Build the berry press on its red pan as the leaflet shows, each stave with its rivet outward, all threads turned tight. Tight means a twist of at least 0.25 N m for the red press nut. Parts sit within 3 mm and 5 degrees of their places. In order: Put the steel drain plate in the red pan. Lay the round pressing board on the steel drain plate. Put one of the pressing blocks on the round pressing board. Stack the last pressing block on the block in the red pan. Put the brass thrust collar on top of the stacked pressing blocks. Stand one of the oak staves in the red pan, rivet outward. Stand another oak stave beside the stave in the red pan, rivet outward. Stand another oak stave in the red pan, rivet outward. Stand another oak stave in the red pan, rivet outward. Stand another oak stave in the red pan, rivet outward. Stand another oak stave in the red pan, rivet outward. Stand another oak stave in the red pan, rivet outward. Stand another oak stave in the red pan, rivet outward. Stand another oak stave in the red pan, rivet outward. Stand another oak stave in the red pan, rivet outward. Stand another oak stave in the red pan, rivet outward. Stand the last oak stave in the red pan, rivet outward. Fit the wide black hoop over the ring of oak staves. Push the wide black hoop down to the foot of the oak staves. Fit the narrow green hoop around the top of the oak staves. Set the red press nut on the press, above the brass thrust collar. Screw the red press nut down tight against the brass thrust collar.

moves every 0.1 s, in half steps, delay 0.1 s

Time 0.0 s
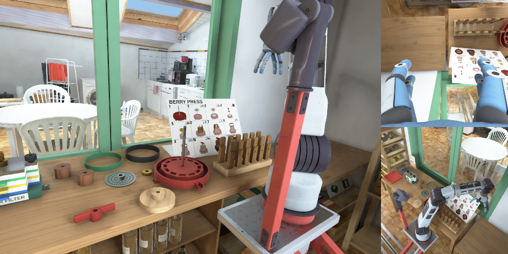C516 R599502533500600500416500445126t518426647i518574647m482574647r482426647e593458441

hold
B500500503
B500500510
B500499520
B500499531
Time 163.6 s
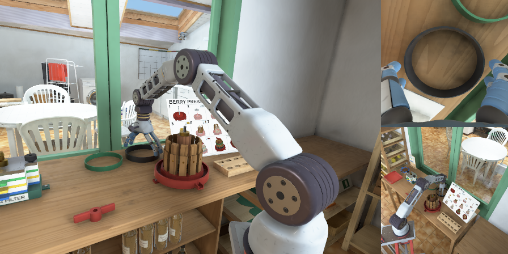C516 R452603492500600500411500546126t519413638i518588638m482588638r482412638e506504424

Rt500505502i500489505m500489505r500510505
Rt500519506i500468510m500469510r500531510
Rt500533509i500448511m500449511r500552511
Rt499538510i500441510m500442510r500559510
Rm500443509
Ri500442509
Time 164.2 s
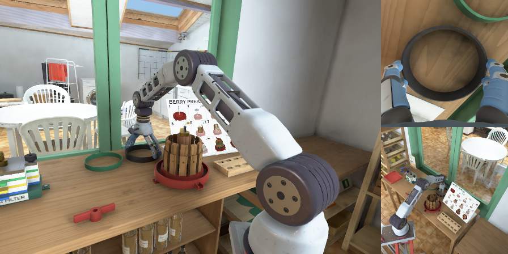C516 R451605492500600500411500546126t519416641i518585640m482584640r482415640e506504424

R500504500r500558509
R502490501
R502468499
R510428493
R520396481
R537380467
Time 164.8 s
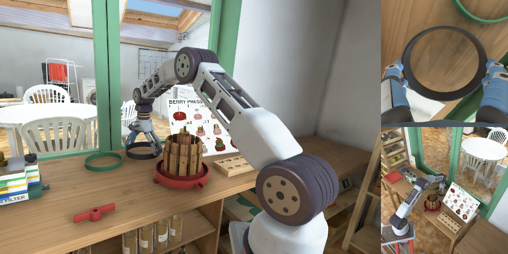C516 R452599491500600500411500546126t519416641i518585640m482584640r482415640e507501422

R551382454
R561388447
R567394442499498498500
R567396440
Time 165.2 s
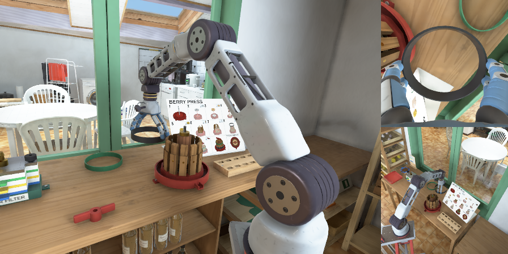C516 R462575483499600501411499546126t519416641i518585640m482584640r482415640e517483412

R570398439
R573406434
R581420430
R589454422
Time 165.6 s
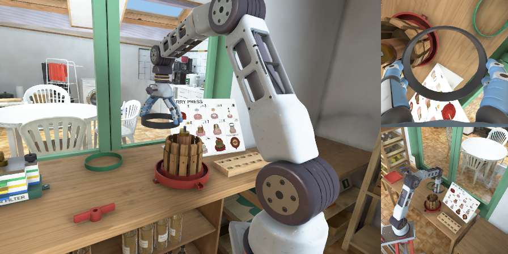C516 R478553468500600500411500545126t519416641i518585640m482584640r482415640e534464392

R592494418
R582540426
R565568442
R542564462
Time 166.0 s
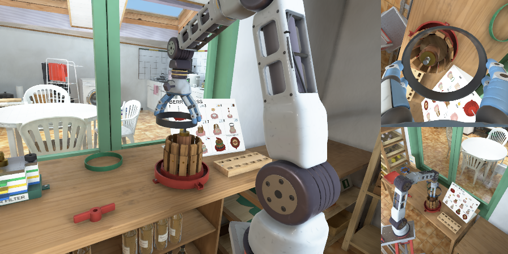C516 R496555453500600500411500545126t519416641i518585640m482584640r482415640e545457379

R525540478
R511520491
R506510495
hold
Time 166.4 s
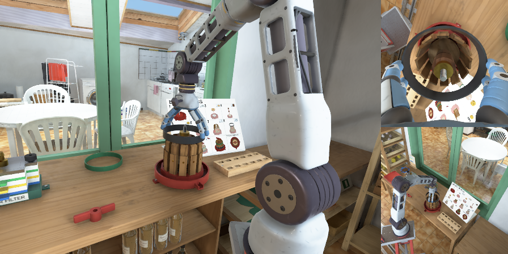C516 R500563449500600500411500545126t519416641i518585640m482584640r482415640e546457378

hold
hold
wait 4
R501510498499500502500
R499522498
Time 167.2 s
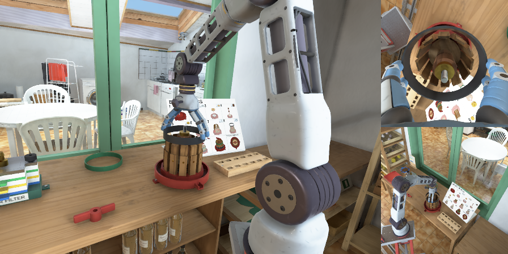C516 R500564449500600500411500545126t519416641i518585640m482584640r482415640e546457379

R501536498
R500542500
R500540500
R498532499
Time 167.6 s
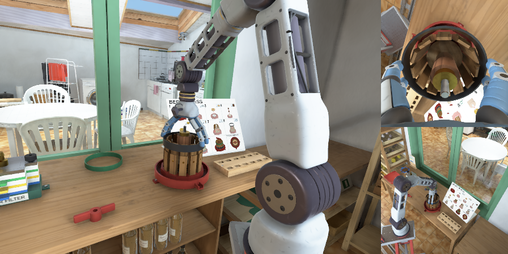C516 R500572449500600500411500545126t519416641i518585640m482584640r482415640e544458382

R500524500
R501520498
R500518500
R500518500
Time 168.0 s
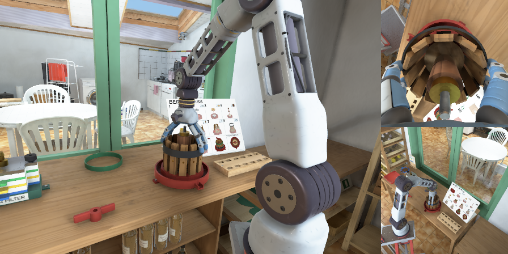C516 R500577449499600500411499545126t519416641i518585640m482584640r482415640e543459384

Rt499538509m501444509r501559509
hold
hold
R498506499t499519507i500472510m500472510r500529510
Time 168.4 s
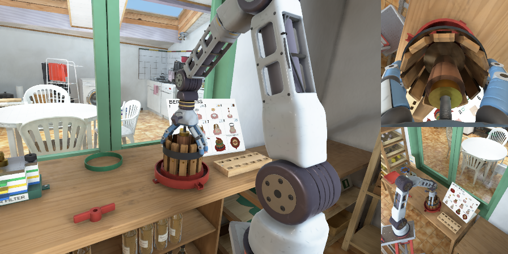C516 R501578449499600500411499545126t519416641i518585640m482584640r482415640e542459384

R498504499t500499500i500500501m500500501r500500501
Ri500501500m500501500r500499500
Rt500500499i500500499m500500499
Rt500500499i500500499m500499499r500501499
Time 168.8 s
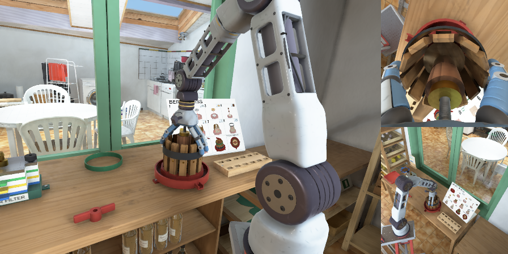C516 R500578448499600500411499545126t519414639i518587639m482587639r482412639e542459384

R500500500m500500499r500500499
R500488500t500496497i500504497m500504497r500497497
R500472500t500491493i500508494m500508494r500492494
R500448500t500490492i500511493m500512493r500489493
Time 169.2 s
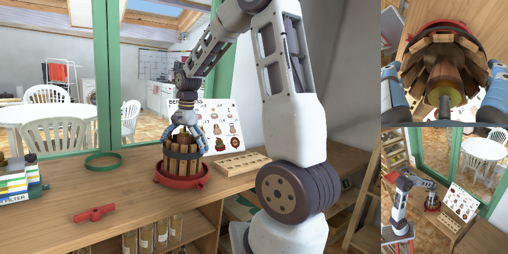C516 R500575448500600500411500545126t519410636i518591636m482590636r482409636e543459383

R500434500t500490491i500512492m500512492r500488492
R500438500t500493494i500508495m500508495r500492495
R500458500
R500480500
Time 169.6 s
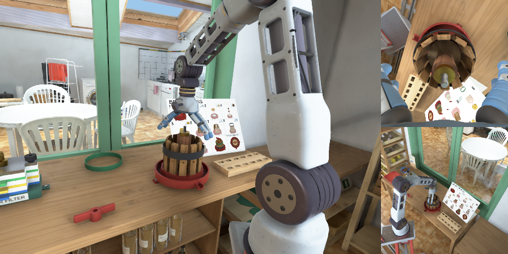C516 R500564448500600500411500545126t519400627i518602629m482602629r482398629e546457378

hold
hold
hold
R486498492504510499500t499502502i500498502m500498502r500502502
R467494478507524496500t499505505i500494504m500494504r500506504
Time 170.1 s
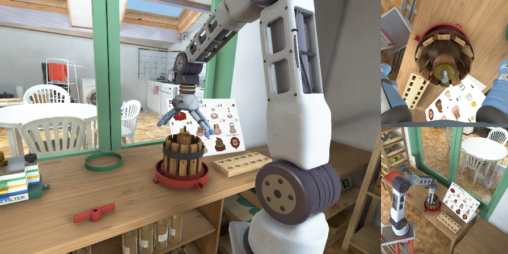C516 R500563448500600500411500545126t519399627i518603628m482602628r482398628e546457378

R434488456511544491500t500509508i500490506m500490506r500510506
R412486443514558487500t500510508i500488507m500488507r500512507
R408502442517560486500t500511508i500489507m500489507r500511507
R426522454512552487500t500511508i500489508m500489508r500511508
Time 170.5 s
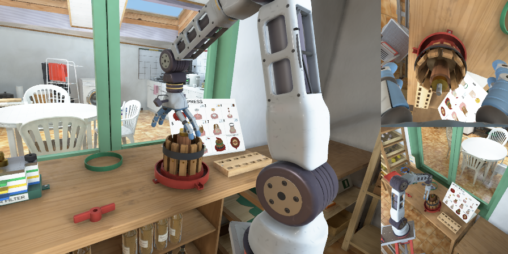C516 R489561441506600506426500567126t518408635i518593635m482593635r482407635e542457375

R457538475506532493500t500511507i500489507m500489507r500511507
R488540490502514499500t500511507i500489507m500488507r500512507
R502526501t500510504i500488505m500488505r500512505
Rt500508503i500488504m500489504r500511504
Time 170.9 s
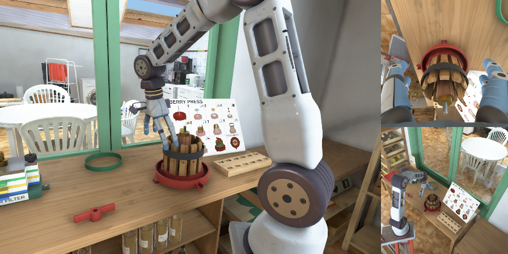C516 R479568435514598510445500584126t518423645i518579644m482578644r482422644e534459377

Rt500506501i500489502m500491502r500509502
Rt500504500i500491501m500491501r500509501
Rt500504500i500491500m500490500r500510500
Rt500506500i500490500m500489500r500511500
